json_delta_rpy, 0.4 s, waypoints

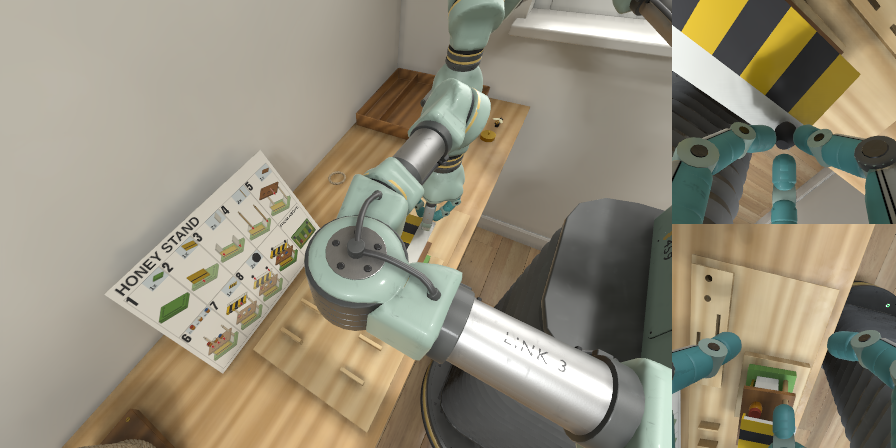R 465 -230 282, 0 0 -100, -96 28 0, 69, tips 0 -42 147, 37 22 146, -37 21 147. L 418 -45 219, 0 0 -100, 95 -31 0, 15, tips 0 17 146, 13 -8 146, -13 -7 147. Base. Camera 328 350 728, 39 -46 -80, -84 -54 -10

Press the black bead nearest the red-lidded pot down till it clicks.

{"right": {"position": {"x": 0.2, "y": 0.2, "z": -0.1}, "thumb": {"thumb_x": 0.0, "thumb_y": -0.3, "thumb_z": 0.0}, "index": {"index_x": 0.3, "index_y": 0.3, "index_z": 0.0}, "middle": {"middle_x": -0.7, "middle_y": 0.2, "middle_z": -0.2}}, "left": {"position": {"x": 0.4, "y": -0.2, "z": -0.5}, "rotation": {"roll": 0.0, "pitch": 0.1, "yaw": 0.1}, "grip": 0.06, "thumb": {"thumb_x": 0.0, "thumb_y": 1.0, "thumb_z": 0.0}, "index": {"index_x": -4.6, "index_y": 2.9, "index_z": 0.0}, "middle": {"middle_x": 5.2, "middle_y": 2.6, "middle_z": -0.1}}}
